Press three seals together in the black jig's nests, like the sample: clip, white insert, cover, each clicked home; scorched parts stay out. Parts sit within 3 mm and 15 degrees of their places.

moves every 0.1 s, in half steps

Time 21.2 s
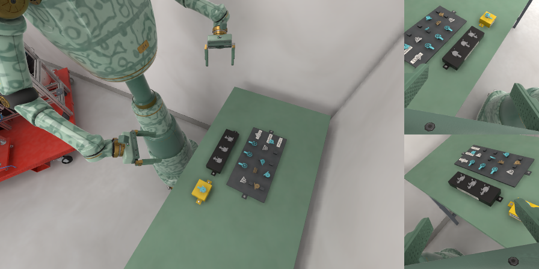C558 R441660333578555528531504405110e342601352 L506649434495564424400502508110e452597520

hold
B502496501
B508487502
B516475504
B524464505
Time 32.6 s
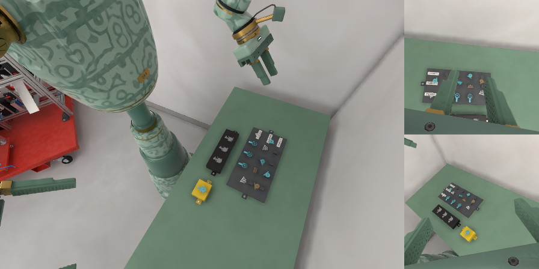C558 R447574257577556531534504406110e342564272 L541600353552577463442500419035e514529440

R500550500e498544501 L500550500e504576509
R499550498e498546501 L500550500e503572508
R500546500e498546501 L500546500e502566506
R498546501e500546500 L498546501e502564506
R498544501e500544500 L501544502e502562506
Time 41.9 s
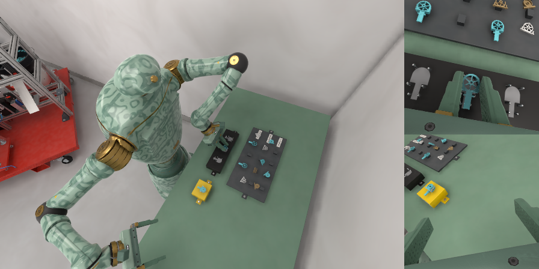C558 R447689257577555531535504406110e343676276 L511718360557577470454500411023e524633416

L498516501e489496478
L498516501e489494478
L498514501e490492480
L498514501e490496480
L502510499e493496487
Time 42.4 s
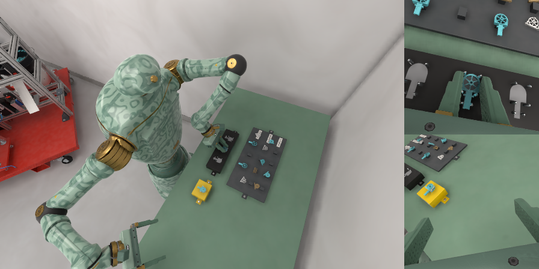C558 R447690257577555531535504406110e343676276 L511722360557576470454500411023e522631410

Le495494489
L500504500500500500500
hold
hold
hold
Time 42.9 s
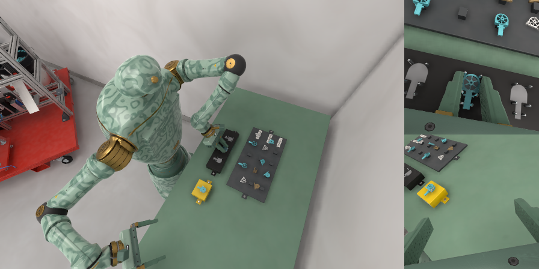C558 R447689257577555531535504406110e344676276 L511722360558576470454500411023e521630409

hold
L500502500501500502510
L500500500501500502509
L500492500
L504482502498500501503
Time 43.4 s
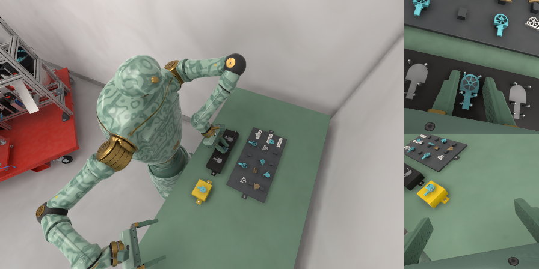C558 R447689257577555531535504406110e344676276 L511721360557577471454500411033e521629409

L518468504501500504500
L539460509504500509500
L569464514508498514500
L594476521510498517500e509486602
L609490525510498520500e505498590
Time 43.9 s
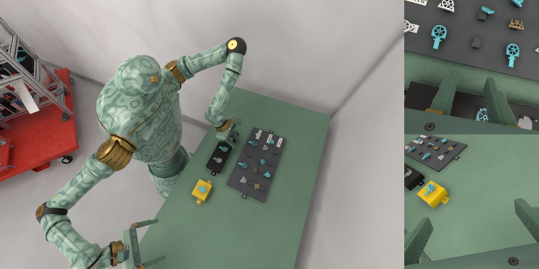C558 R447689257577555531535504406110e343676276 L528713363548584476455500411035e523624429

L608504526510498520500e509520575
L598520526510498520500e514542554
L581530523507500517500e515548534
L553532516505500511500e512546521
L527526510505500506500e510536510
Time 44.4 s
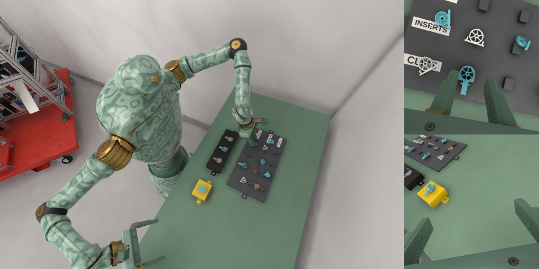C558 R447689257577555531534504406110e343676276 L549719369535592483456500410035e526633442

L511516505e504516499
Le501504502
hold
hold
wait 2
L500510500500498500500
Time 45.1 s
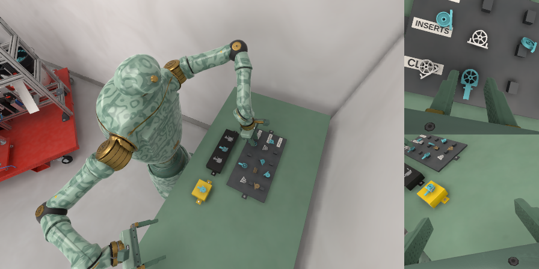C558 R447689257577555531535504406110e343676276 L550721369534593483456500410035e527636442

L500522500
L501522502
L501514502
L498506501
L497502500500500500465
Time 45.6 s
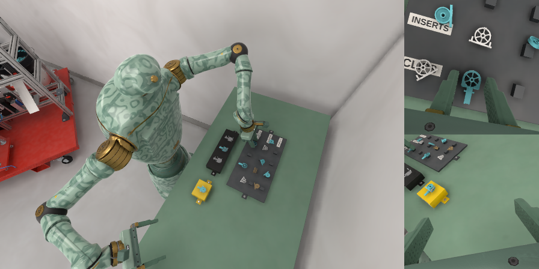C558 R447689257577555531535504406110e343676276 L550725369534593484457500410035e527638441

hold
hold
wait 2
L500492500
L497480502
L482460506
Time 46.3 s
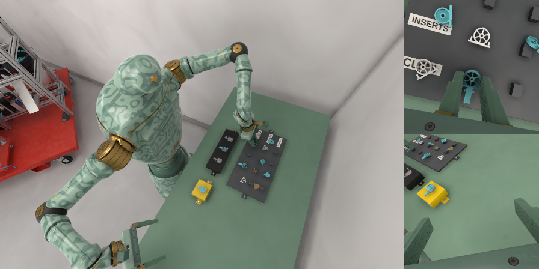C558 R447689257577555531535504406110e343676276 L550723369534593484457500410023e527637442

L461444508500502500500
L427446515e485456523
L398462522501504502500e484458516
L387486525501504502500
L398506522500504500500
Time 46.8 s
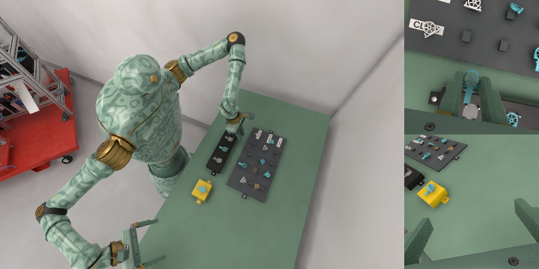C558 R447689257577555531535504406110e343676276 L533713373534592483455500411023e524628446

L426518517
L454520511501502502500
L478514504
L493506500
hold
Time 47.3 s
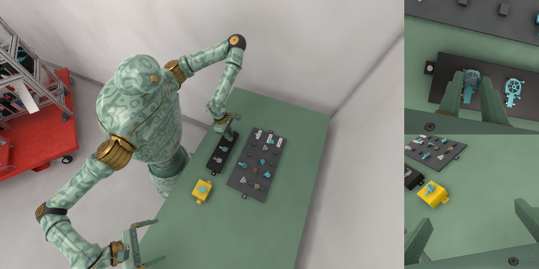C558 R447689257577555531535504406110e343676276 L518716376533593483453500412023e525629443

hold
L500506503
L499512506500498500500
L500516503
L498518501
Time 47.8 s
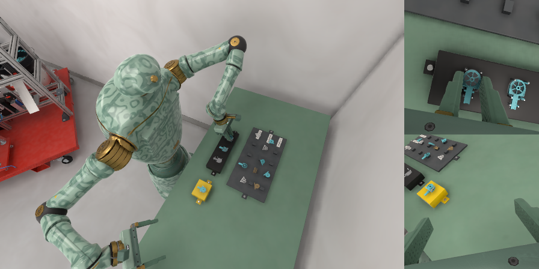C558 R447689257577555531535504406110e343676276 L518719376533593483454500411023e525631443

L500516500
L500514500
L500512500e503502493
L500510500
L500506503
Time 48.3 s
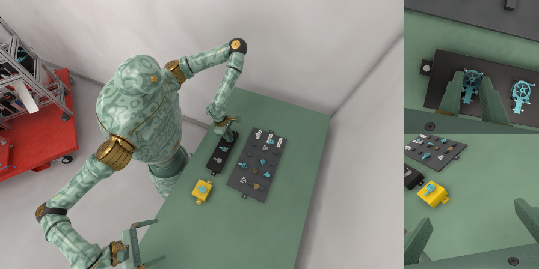C558 R447689257577555531535504406110e343676276 L519722376533593483454500411023e526633442

hold
L500506503500498500500
hold
hold
L500504503501500502510
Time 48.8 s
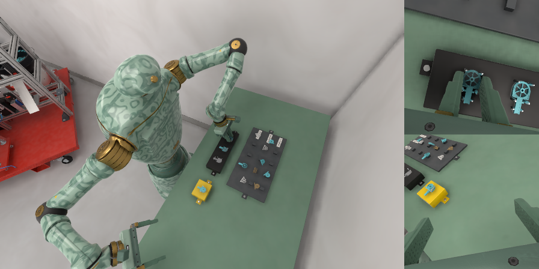C558 R447689257577555531535504406110e343676276 L519722376534592483454500411023e526633441

L500500503501500502509
L500490500
L500478497499500498503
L507468483496500495500
L515460462495500489500
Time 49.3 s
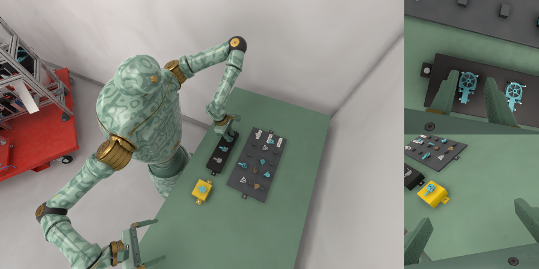C558 R447689257577555531535504406110e343676276 L520717374536592482454500411035e525631442

L527460431491500484500
L538470406490498480500e497484424
L543486392489498478500
L542502391488500477500
L537518404488500479500
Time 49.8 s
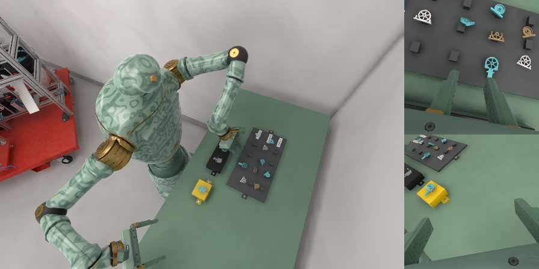C558 R447690257577555531534504406110e343676276 L529713348552582474455501411035e524630422

L533528422490500483500
L523530449493500487500
L512526472494500492500
L505514489496500495500
hold
